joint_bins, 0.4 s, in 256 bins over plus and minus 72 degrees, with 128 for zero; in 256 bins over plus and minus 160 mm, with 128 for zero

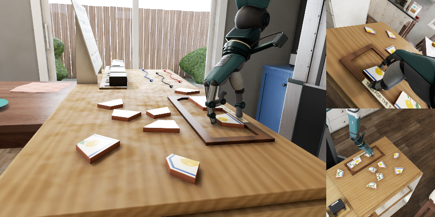R joints -27 76 109 -38 23, 448 224 38, -14 19 -97, 98 14 -11, 35, tips 15 12 125, 15 82 126, 6 44 71. Torso joints 936. Camera 726 674 203, -26 -92 -29, -96 26 3

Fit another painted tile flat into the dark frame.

129 128 131 126 128 93 128 128 128 128 128 128 128 128 129 128
